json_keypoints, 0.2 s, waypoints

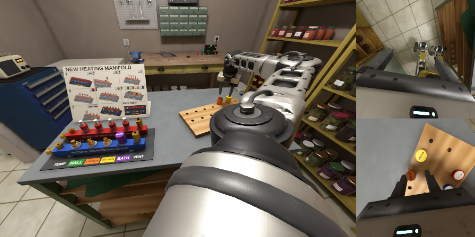R 138 -785 105, -1 -27 -96, -100 4 0, 47. L 305 264 318, 0 0 -100, 0 -100 0, 110. Base. Head -62 38. Camera 81 -76 428, 37 -69 -62, -88 -47 0
{"right": {"points": [139.6, -753.5, 220.6, 171.8, -786.8, 105.0, 105.1, -784.2, 104.9]}, "left": {"points": [305.4, 264.4, 438.3, 305.5, 199.3, 318.3, 305.5, 329.3, 318.3]}, "base": [0.0, 0.0, 0.000], "head": [-1.081, 0.669]}

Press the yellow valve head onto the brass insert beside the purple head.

{"right": {"points": [125.4, -785.0, 214.5, 152.3, -824.7, 99.5, 86.4, -814.0, 99.7]}, "left": {"points": [305.4, 264.3, 438.2, 305.4, 199.3, 318.2, 305.4, 329.3, 318.2]}}
